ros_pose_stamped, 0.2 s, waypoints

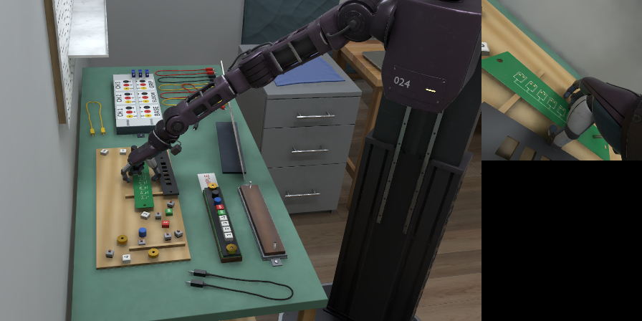R 302 -622 12, 3 3 -100, 71 -70 0, 38, tips 12 5 95, 13 73 96, 5 37 62, -8 34 56, -18 33 50. Base. Camera 1223 226 896, -73 -42 -54, -54 84 7
pose: {position: {x: 0.3016, y: -0.6223, z: 0.0115}, orientation: {x: -0.923, y: -0.385, z: -0.022, w: 0.007}}
gripper: {position: 0.0375}
thumb: {thumb_x: 0.0123, thumb_y: 0.0048, thumb_z: 0.0953}
index: {index_x: 0.0125, index_y: 0.0733, index_z: 0.0965}
middle: {middle_x: 0.0050, middle_y: 0.0366, middle_z: 0.0619}
ring: {ring_x: -0.0084, ring_y: 0.0337, ring_z: 0.0559}
little: {little_x: -0.0182, little_y: 0.0328, little_z: 0.0498}
base: {forward: 0.0000, left: 0.0000, turn_left: 0.000}

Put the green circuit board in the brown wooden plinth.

pose: {position: {x: 0.3012, y: -0.6224, z: 0.0105}, orientation: {x: -0.923, y: -0.385, z: -0.022, w: 0.007}}
gripper: {position: 0.0379}
thumb: {thumb_x: 0.0126, thumb_y: 0.0040, thumb_z: 0.0961}
index: {index_x: 0.0125, index_y: 0.0744, index_z: 0.0965}
middle: {middle_x: 0.0049, middle_y: 0.0366, middle_z: 0.0627}
ring: {ring_x: -0.0084, ring_y: 0.0338, ring_z: 0.0554}
little: {little_x: -0.0180, little_y: 0.0328, little_z: 0.0497}
base: {forward: 0.0001, left: 0.0001, turn_left: 0.000}
